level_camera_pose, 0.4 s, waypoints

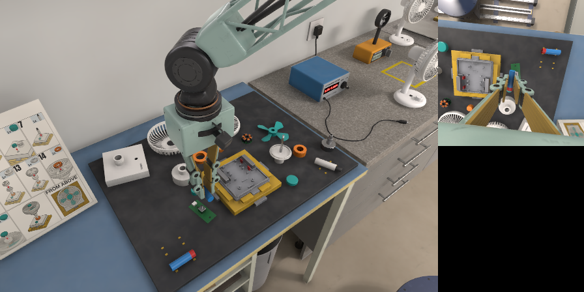R -47 598 481, 0 100 -1, -84 -1 -54, 15. Camera 689, -1 69 72, 100 2 0
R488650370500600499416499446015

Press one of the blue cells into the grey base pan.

R495647380500600500400500497008
